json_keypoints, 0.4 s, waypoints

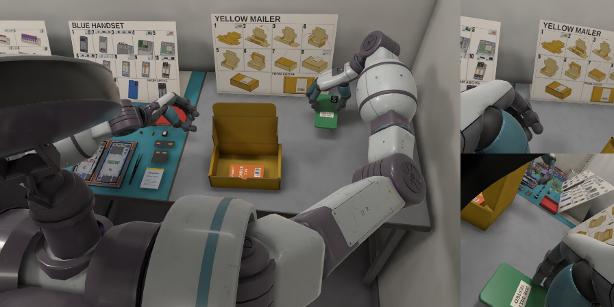R 807 -382 81, 0 1 -100, 6 100 1, 49, tips 22 25 153, 29 93 154, 6 96 155. L 664 47 133, 11 -63 -77, -98 -18 0, 36, tips 22 -30 153, 30 -86 155, 6 -86 155. Base. Camera -82 -286 986, 58 18 -79, 16 -98 -10
{"right": {"points": [806.9, -382.9, 201.1, 804.6, -416.4, 80.8, 809.1, -347.2, 81.4], "thumb": [21.5, 24.7, 152.9], "index": [29.5, 92.7, 154.3], "middle": [5.8, 96.1, 154.7]}, "left": {"points": [650.2, 122.8, 225.0, 636.4, 42.3, 132.7, 691.3, 52.3, 132.7], "thumb": [21.6, -30.1, 152.8], "index": [29.7, -86.4, 154.5], "middle": [5.7, -86.2, 154.6]}, "base": [0.0, 0.0, 0.000]}

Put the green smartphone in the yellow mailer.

{"right": {"points": [807.0, -382.7, 205.8, 804.9, -408.5, 85.5, 808.3, -354.3, 86.1], "thumb": [23.5, 48.6, 146.9], "index": [29.5, 79.7, 151.3], "middle": [5.8, 85.1, 151.6]}, "left": {"points": [650.3, 122.8, 224.6, 636.3, 42.3, 132.3, 691.4, 52.4, 132.2], "thumb": [21.8, -30.2, 152.8], "index": [29.7, -87.1, 154.2], "middle": [5.8, -85.9, 154.4]}, "base": [0.0, 0.1, 0.000]}
